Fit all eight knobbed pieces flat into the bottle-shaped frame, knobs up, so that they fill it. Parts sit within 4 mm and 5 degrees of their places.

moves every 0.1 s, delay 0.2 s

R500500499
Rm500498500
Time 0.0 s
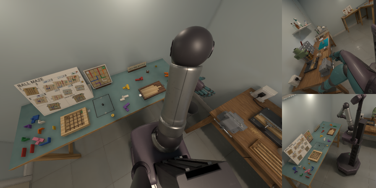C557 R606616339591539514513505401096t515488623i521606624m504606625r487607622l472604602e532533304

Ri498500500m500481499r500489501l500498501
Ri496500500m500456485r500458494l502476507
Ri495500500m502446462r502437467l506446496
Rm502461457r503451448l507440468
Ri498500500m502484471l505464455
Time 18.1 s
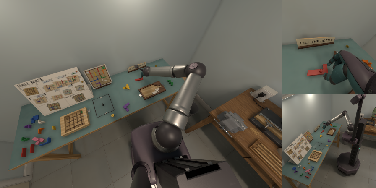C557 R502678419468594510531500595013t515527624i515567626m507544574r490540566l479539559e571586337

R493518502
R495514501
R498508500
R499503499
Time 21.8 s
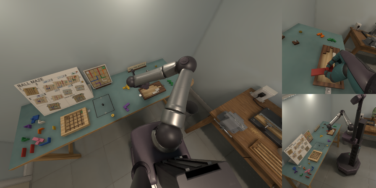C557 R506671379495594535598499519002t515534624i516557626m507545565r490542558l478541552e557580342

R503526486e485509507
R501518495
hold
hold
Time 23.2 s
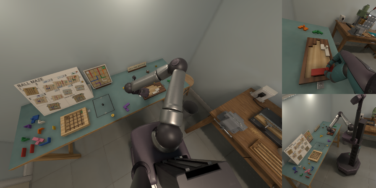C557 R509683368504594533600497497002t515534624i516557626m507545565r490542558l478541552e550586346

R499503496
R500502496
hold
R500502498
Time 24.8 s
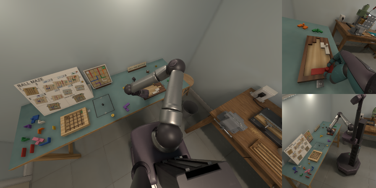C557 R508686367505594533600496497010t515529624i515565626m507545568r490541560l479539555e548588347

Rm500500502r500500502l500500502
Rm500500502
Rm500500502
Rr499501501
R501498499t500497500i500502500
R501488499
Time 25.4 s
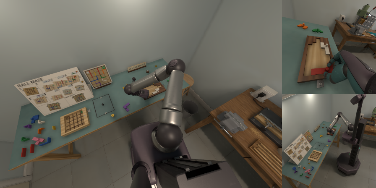C557 R508686367505594533600496497010t515529624i515564625m506544573r491539565l479539560e548588347

R503476500500498500500t500498500
R514466507500491501500m500499501
R527463514500482501500e539462473
R540470521500474501500e552462465
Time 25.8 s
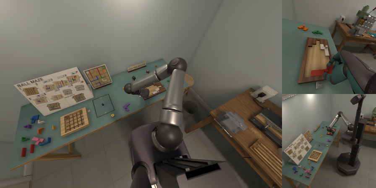C557 R509681367505594533600496498013t515527624i515566625m506544574r490540566l479539560e549585346

R547480524500469500500e557467459
R548490526500467500500
R546496525500466500500
R543499524500466501500
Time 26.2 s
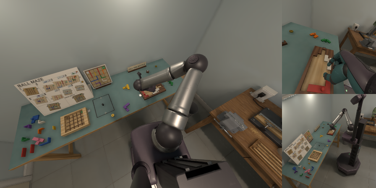C557 R521672375493594532596497528013t515527624i515566625m507543575r490540566l479539560e565573335

R541499522500466501500
R540499522500466501500e540492453
R539499522500466501500
R539500523500466501500
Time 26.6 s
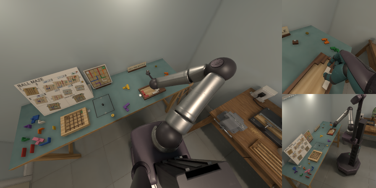C557 R536671383480594526577498564013t515527624i515566625m507543575r490540566l479539560e581566319

R538500523500467501500
R538500523500467500500
R538499523501467500500
R540498525501466501500
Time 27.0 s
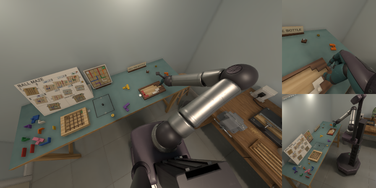C557 R547671390472595517549499587013t515527624i515566625m507543575r490540566l479539560e590563306

R541498526501466501500
R542498527500466501500
R543502526500467500500
R543507525499470500500
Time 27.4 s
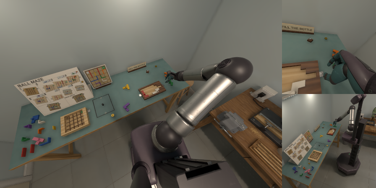C557 R563671400467594503506499600013t515527624i515566625m507543575r490540566l479539560e584559310

R540512522499474500500
R532515517499480500500
R522515512500486500500
R512510507
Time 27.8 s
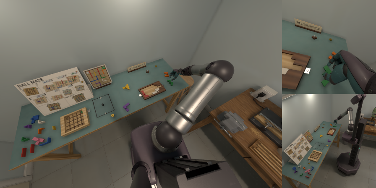C557 R577674408468594491471500596013t515527624i515566625m507543575r490540566l479539560e583570320

hold
hold
hold
hold
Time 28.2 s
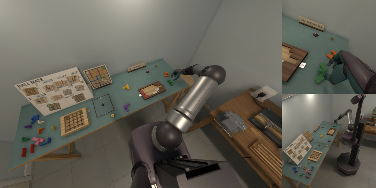C557 R582678411469594488462500593013t515527624i515566625m507543575r490540566l479539560e585580325

hold
hold
R498499499
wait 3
R493510497
R488521495
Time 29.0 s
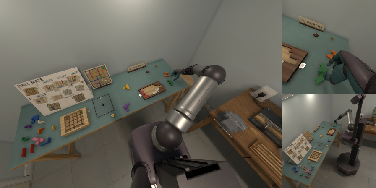C557 R581678411469594488462500593013t515527624i515566625m507543575r490540566l479539560e585580325

R486528495
R490524496500500499500
R494514497
hold
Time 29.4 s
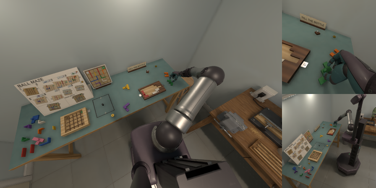C557 R578685410469594488462500593013t515527624i515566625m507543575r490540566l479539560e585582326

hold
Rt500505500i500496500
hold
Rt500505500i500496500
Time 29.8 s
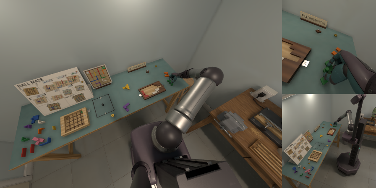C557 R577688409470594488462500593013t515527624i515566625m507543575r490540566l479539560e586584326

Rt500505500i500496500
Rt500504500i500496500
Rt500504500i501496500
R499500499t500501500i500499500
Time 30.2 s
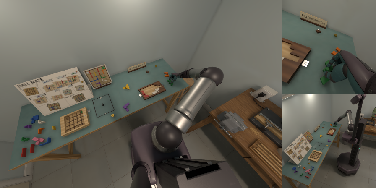C557 R577688409470595488462500593003t515534624i515561625m507543575r490540566l479539560e586584326

Rt501505498i501495498m500500498r500500499l500500499
Rt501507497i501493497m500500497r500500497l501500497
Rt500508498i501493498m500500497
Rm500500497r500500497l501501497
Rm500500497r500500497
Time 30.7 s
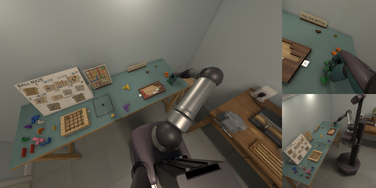C557 R577688409470595488462500593001t516535624i516559625m507543573r490540564l479539559e586584326

Rm500500497l500500498
Rm500500497r500501497l500500498
R499497499
R499488499m500500497r500501498l500501498
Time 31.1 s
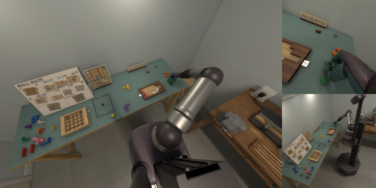C557 R577688409470595488462500593001t515535624i516559625m507544569r490540561l479540555e586584326

R499476499500501500500
R494463495500507500500
R487457491500516500500t501507498m500501499r500501499
R477463484501524500500
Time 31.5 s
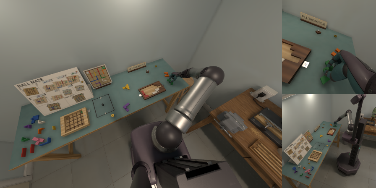C557 R577685409470595488463500593001t515535624i516559625m507544566r490541558l478541553e585582325

R470475480500530500500
R467488477500533500500
R467494478500534500500
R469498478500534500500
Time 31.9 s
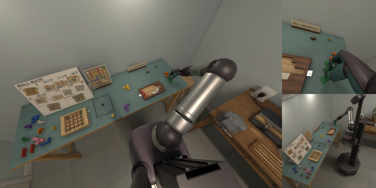C557 R571672406468594496486499599001t515535624i516559625m507545565r490542557l478541553e582564317

R471500478499534500500
R472500479499534500500e525512482
R473500480499534499500
R473499481500534499500
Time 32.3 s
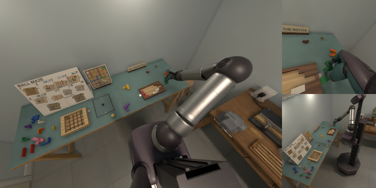C557 R561671400468594508522499597001t515535624i516559625m507545565r490542557l478541553e583558309

R473498482500534499500
R473499482500534499500e485506526
R473499483500534499500e479507531
R473500483500535499500
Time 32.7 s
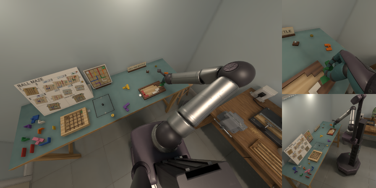C557 R551671394473594519560500580001t515535624i516559625m507545565r490542557l478541553e587562309

R472500483500535499500
R471500482500534500500
R471499482500534500500
R470500482500534499500e466516534
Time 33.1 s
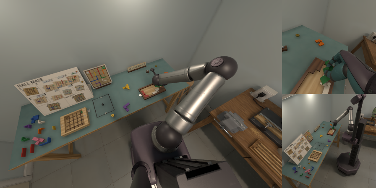C557 R543671388484594528587500549001t515535624i516559625m507545565r490542557l478541553e579564320

R468500482499535499500
R465502480499535499500
R464505479499534500500
R465513479500531500500
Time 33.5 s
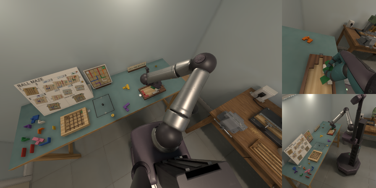C557 R533671382497594533599500510001t515535624i516559625m507545565r490542557l478541553e567569332

R469520482500526500500
R479525487500517500500
R490526493
R498518498500503500500e496517508
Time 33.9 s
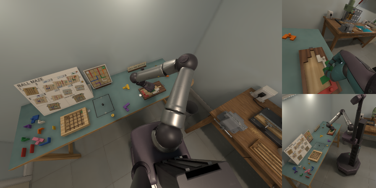C557 R520674374511595531595500467001t515535624i516559625m507545565r490542557l478541553e555577341

hold
hold
R500500499
hold
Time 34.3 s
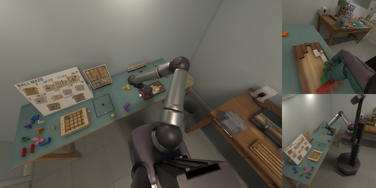C557 R517681373513595530592499460001t515535624i516559625m507545565r490542557l478541553e552583345

hold
hold
R501499499
R502500499
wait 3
